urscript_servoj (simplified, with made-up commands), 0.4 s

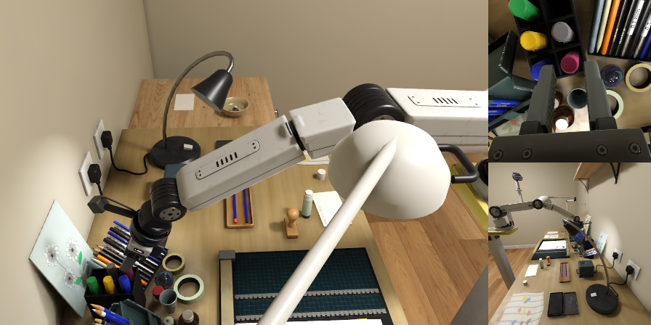R joints -5 77 41 -12 33 21, 833 41 166, 49 -7 -87, -14 -99 0, 24. Camera 646 530 789, -5 -78 -63, -100 6 1
servoj([-0.0857, 1.3373, 0.7206, -0.2050, 0.5809, 0.3691])
rq_move(166)

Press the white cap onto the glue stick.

servoj([-0.0465, 1.1218, 1.0546, -0.2352, 0.4789, 0.4288])
rq_move(114)
